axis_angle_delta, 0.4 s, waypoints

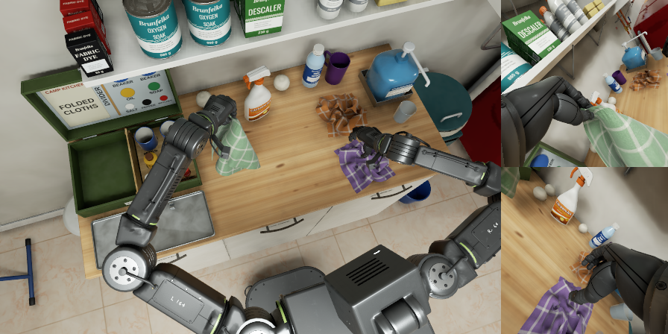R 478 -263 1086, 4 1 -100, 99 15 4, 53, tips 13 7 105, 18 72 106, 3 72 105, -11 73 102, -24 74 92. L 587 116 1294, 26 -26 -93, -66 66 -36, 0, tips 12 -30 105, 18 -43 106, 5 -42 107, -11 -38 102, -23 -40 92. Base. Camera 141 207 2077, 35 -12 -93, -29 -96 1

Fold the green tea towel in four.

right position: 0.2 -0.9 0.2; rotation: -0.98 -0.11 0.15 0.1; gripper: 5.3; thumb: 0.0 0.0 0.0; index: 0.0 0.0 0.0; middle: 0.0 0.0 0.0; ring: 0.0 0.0 0.0; little: 0.0 0.0 0.0
left position: 4.0 -2.1 -3.4; rotation: 0.72 0.69 -0.04 1.9; thumb: 0.4 -3.3 -1.7; index: -0.3 1.9 -1.0; middle: -0.2 1.1 -0.7; ring: 0.0 0.0 0.0; little: 0.0 0.0 0.0
base: 0.0 0.0 0.0
